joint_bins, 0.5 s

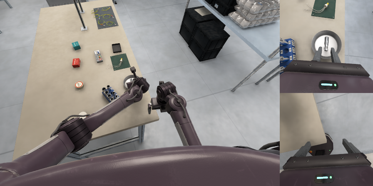R joints -7 0 -7 103 -12 -96 19, 413 -163 59, 0 0 -100, 0 -100 0, 110. L joints 37 -3 -66 53 15 -61 62, 623 -36 55, 63 13 -77, 21 -98 0, 29. Torso joints 850. Camera 124 -10 746, 52 -7 -85, -13 -99 0

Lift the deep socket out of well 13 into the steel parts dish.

128 128 128 128 128 128 128 255 126 144 124 177 137 94 119 68 128
